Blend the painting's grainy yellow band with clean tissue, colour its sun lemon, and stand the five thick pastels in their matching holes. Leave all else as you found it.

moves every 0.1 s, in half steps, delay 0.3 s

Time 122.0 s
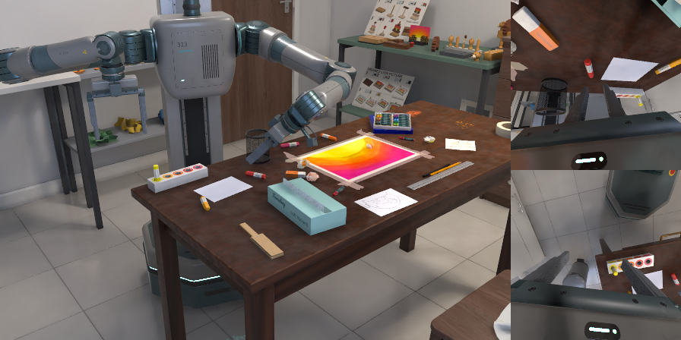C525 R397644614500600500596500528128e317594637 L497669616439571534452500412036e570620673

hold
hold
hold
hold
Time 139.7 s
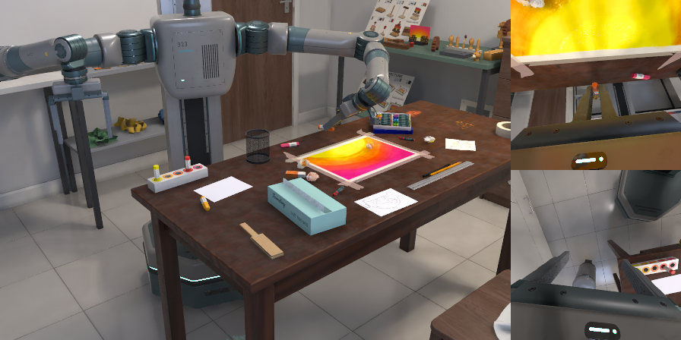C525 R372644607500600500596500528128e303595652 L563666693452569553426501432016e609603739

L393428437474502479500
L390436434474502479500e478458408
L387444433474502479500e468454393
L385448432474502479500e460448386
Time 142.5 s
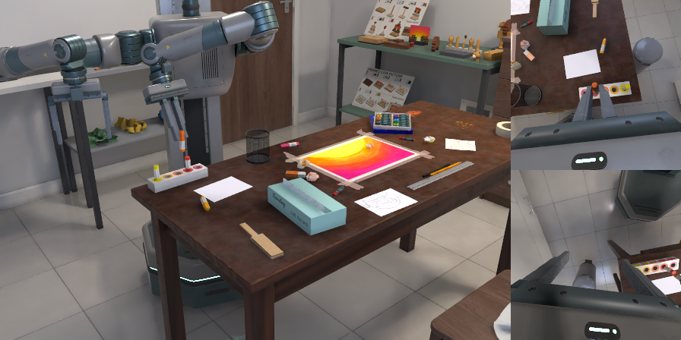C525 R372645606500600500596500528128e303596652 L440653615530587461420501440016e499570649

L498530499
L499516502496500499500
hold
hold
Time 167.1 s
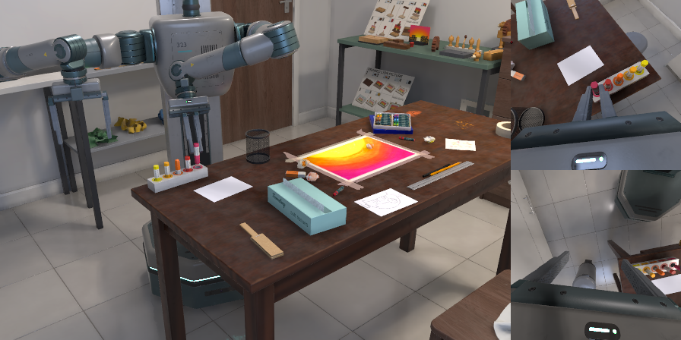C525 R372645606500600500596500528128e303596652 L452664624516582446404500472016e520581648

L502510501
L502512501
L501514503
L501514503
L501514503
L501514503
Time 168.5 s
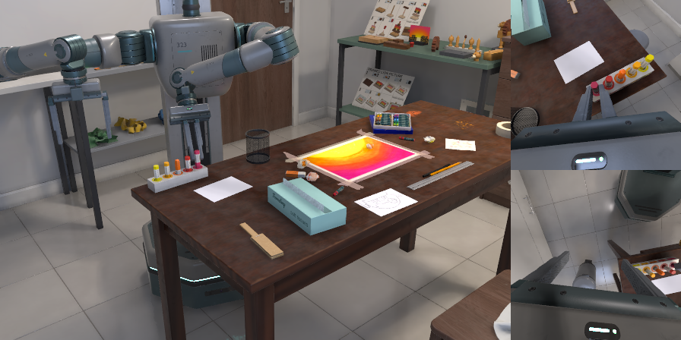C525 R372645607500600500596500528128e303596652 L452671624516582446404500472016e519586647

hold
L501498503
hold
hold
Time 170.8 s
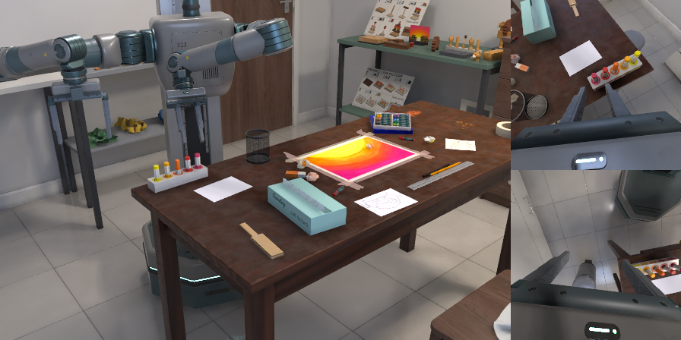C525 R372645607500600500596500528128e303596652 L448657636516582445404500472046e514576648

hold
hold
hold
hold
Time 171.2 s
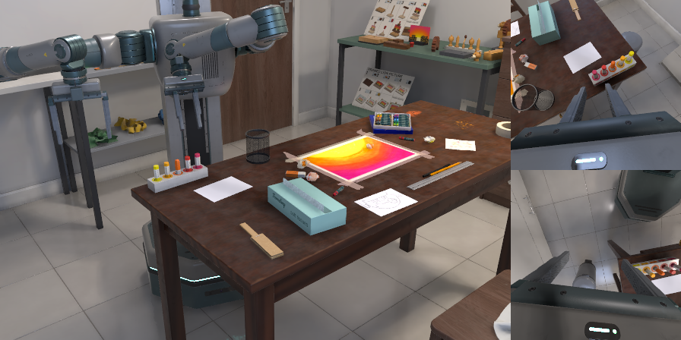C525 R372645607500600500596500528128e303596652 L446649642516582445404500472046e510567650

hold
hold
hold
hold
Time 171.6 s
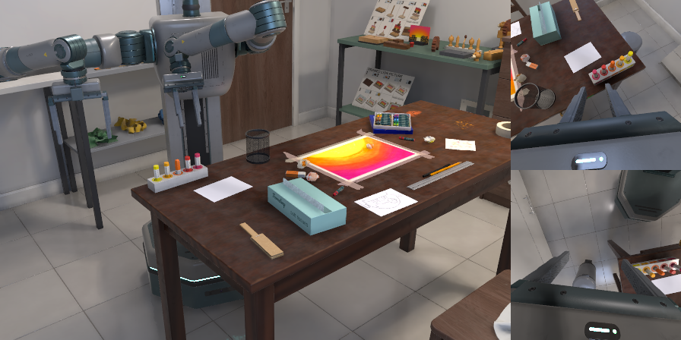C525 R372645606500600500596500528128e303596652 L446649642516582445404500472046e510566650

hold
hold
hold
hold
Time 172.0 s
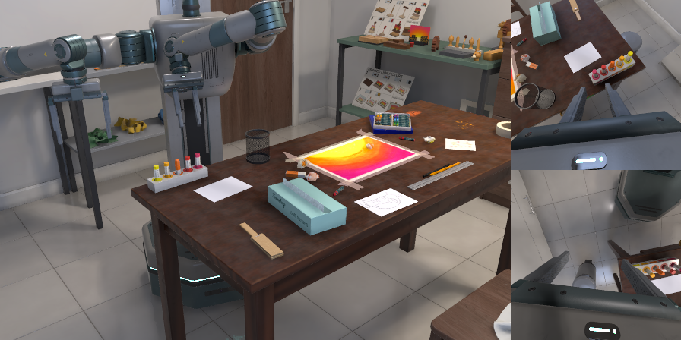C525 R372645606500600500596500528128e303596652 L446649642516582445404500472046e510566650

hold
hold
hold
hold
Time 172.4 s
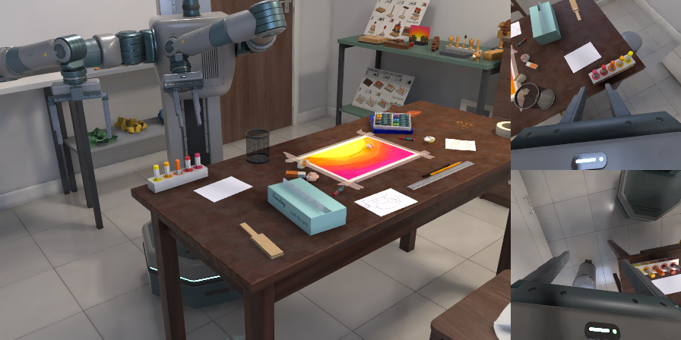C525 R372645606500600500596500528128e303596652 L446649642516582445404500472046e510566650

done
